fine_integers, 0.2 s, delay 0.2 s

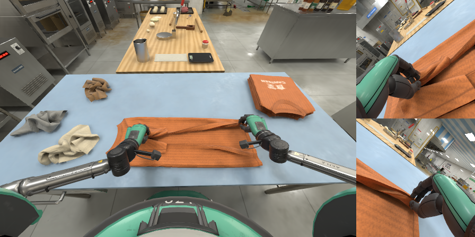R 456 -325 837, 50 -1 -86, 86 -1 50, 3, tips 16 41 123, 21 59 125, 4 58 125, -13 54 121, -28 55 109. L 385 149 843, 34 -2 -94, -94 2 -34, 0, tips 16 -44 122, 21 -58 125, 4 -58 124, -13 -54 122, -28 -56 109. Base. Head 0 48. Camera 112 0 1337, 61 0 -79, 0 -100 0
45561,-32485,83666,19366,19115,5146,271,1647,4102,12278,2144,5911,12516,448,5837,12509,-1250,5371,12126,-2788,5519,10919,38530,14913,84269,-20208,20604,-3695,0,1612,-4426,12168,2068,-5839,12524,378,-5752,12426,-1255,-5395,12178,-2796,-5610,10922,0,0,0,-4,8378

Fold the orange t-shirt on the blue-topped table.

45570,-32488,83634,19370,19114,5142,0,1713,5225,11858,2074,4989,12193,463,5415,12322,-1249,5354,12118,-2780,5515,10920,38492,15008,84091,-20211,20608,-3679,0,1717,-5234,11869,2022,-4955,12219,397,-5508,12325,-1256,-5451,12178,-2782,-5678,10923,-1,2,0,-11,8374
